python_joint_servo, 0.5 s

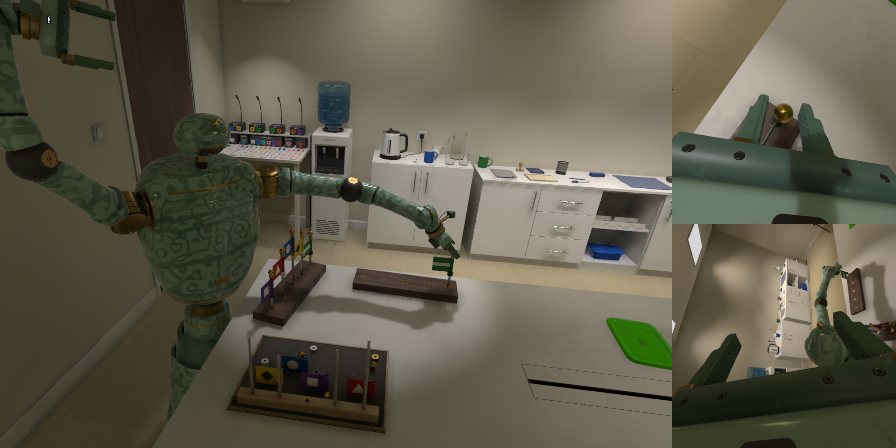R joints 153 42 -35 62 -94 127 -154, 207 -246 894, 25 95 -21, 46 -31 -84, 110. L joints 91 57 -102 36 84 -53 -113, 584 740 188, 35 57 -75, 85 -53 -1, 37. Torso joints 309. Base. Camera 1275 -552 901, -66 63 -40, 68 73 3
right.servo_j([2.674, 0.730, -0.617, 1.074, -1.647, 2.208, -2.695])
right.gripper.move(0.110)
left.servo_j([1.588, 0.998, -1.785, 0.627, 1.457, -0.928, -1.975])
left.gripper.move(0.037)
torso.move(0.309)
base.move(0.000, 0.000, 0.000)

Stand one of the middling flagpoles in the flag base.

right.servo_j([2.672, 0.731, -0.616, 1.076, -1.646, 2.207, -2.695])
left.servo_j([1.749, 1.064, -1.857, 0.828, 1.447, -1.058, -1.888])
